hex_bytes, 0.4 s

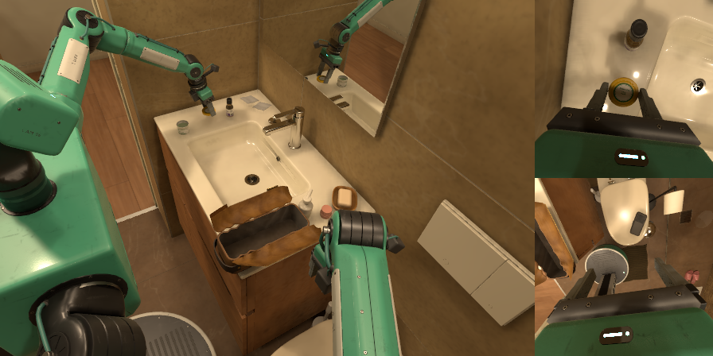R 150 638 296, 0 100 0, 49 0 -87, 110. L -206 843 1183, 20 97 15, 57 0 -82, 56. Camera 910, 3 72 69, 100 -4 0

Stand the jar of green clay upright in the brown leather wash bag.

8008008008008008000005E37EB514800800800943
